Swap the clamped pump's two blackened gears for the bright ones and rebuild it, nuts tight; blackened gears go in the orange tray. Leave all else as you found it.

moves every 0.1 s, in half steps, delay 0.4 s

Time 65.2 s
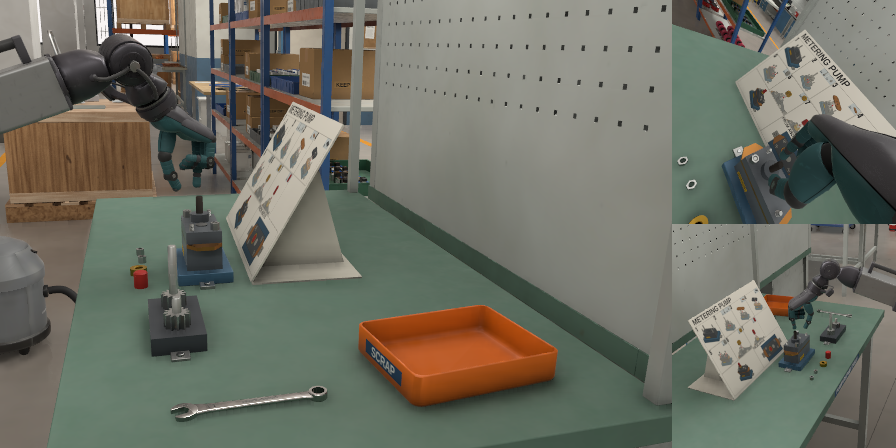C515 R437563524501600499570501572009t515528622i515567623m506536587r491531578l482532570e403521488

R501530497500500500500
R499522498
R501512497
hold
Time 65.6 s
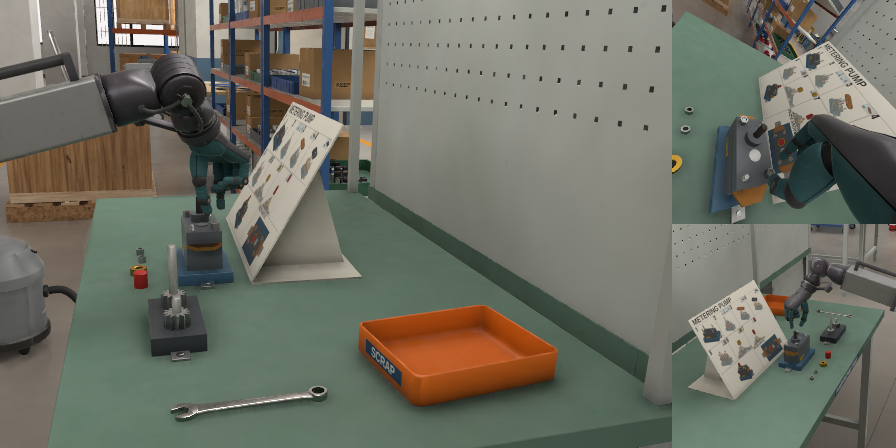C515 R451571512501600500536500593009t515528622i515567623m506536587r491531578l482532570e421528477

hold
hold
hold
R507500478
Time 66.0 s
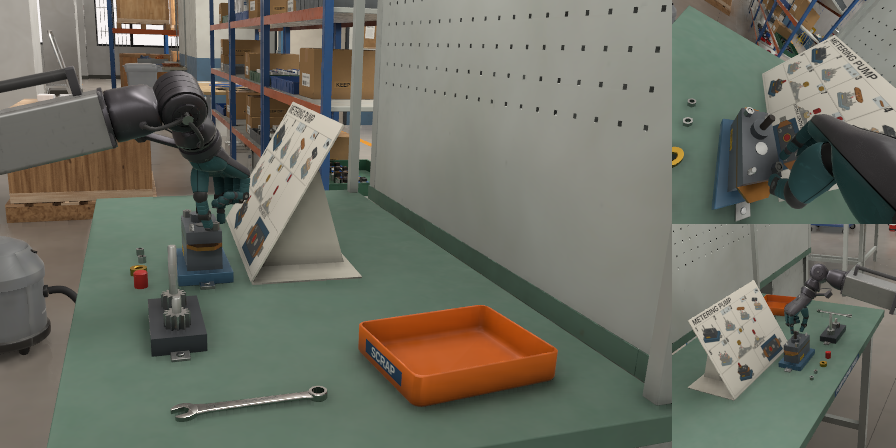C515 R451576512501600500536500593009t515528622i515567623m506536587r491531578l482532570e421532477

R509500463
R486500478
R461500509
R473500542i501494500
R507498553i501491499
